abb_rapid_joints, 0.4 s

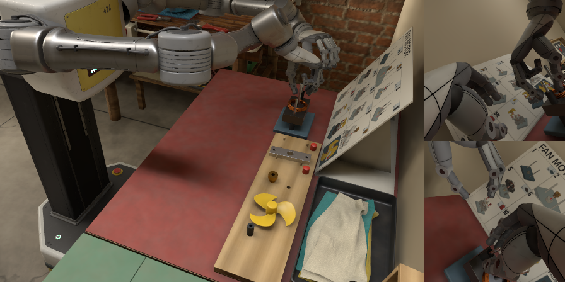R joints 96 16 -87 88 56 -64 75, 659 209 100, 6 -5 -100, 88 47 3, 22, tips 15 31 134, 26 70 136, 7 70 136, -11 44 71. L joints 26 68 -18 102 124 -27 -43, 690 326 119, 45 -58 -69, -54 43 -72, 39, tips 14 -23 134, 25 -79 136, 7 -79 135, -11 -80 132. Torso joints 563. Base. Camera 785 -778 677, -30 72 -63, 92 39 1
T_ROB_R: MoveAbsJ [96.3,15.6,-87.5,87.7,56.2,-64.0,74.8], vmax, fine, tool0;
T_ROB_R: g_MoveTo 22.4;
T_ROB_R: Set_thumb [15.3,31.2,134.4];
T_ROB_R: Set_index [25.9,69.7,135.5];
T_ROB_R: Set_middle [6.7,69.9,135.6];
T_ROB_R: Set_ring [-10.7,43.5,71.2];
T_ROB_L: MoveAbsJ [25.8,68.3,-18.1,101.8,124.4,-27.2,-43.3], vmax, fine, tool0;
T_ROB_L: g_MoveTo 39.4;
T_ROB_L: Set_thumb [14.1,-23.1,134.2];
T_ROB_L: Set_index [25.1,-78.9,135.6];
T_ROB_L: Set_middle [6.8,-78.6,135.3];
T_ROB_L: Set_ring [-11.3,-79.6,131.6];
Set_torso [563.0];
Set_base [0.0,0.0,0.0];

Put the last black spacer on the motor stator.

T_ROB_R: MoveAbsJ [99.5,16.9,-85.7,88.1,60.1,-65.2,73.1], vmax, fine, tool0;
T_ROB_R: g_MoveTo 24.3;
T_ROB_R: Set_thumb [15.1,30.6,134.5];
T_ROB_R: Set_index [25.9,70.5,135.5];
T_ROB_R: Set_middle [6.7,70.5,135.7];
T_ROB_R: Set_ring [-10.7,43.5,71.3];
T_ROB_L: MoveAbsJ [25.7,68.2,-18.0,101.8,124.4,-27.2,-43.3], vmax, fine, tool0;
T_ROB_L: Set_thumb [14.4,-23.4,134.2];
T_ROB_L: Set_middle [6.7,-78.8,135.3];
Set_torso [563.9];
Set_base [0.0,0.1,0.0];
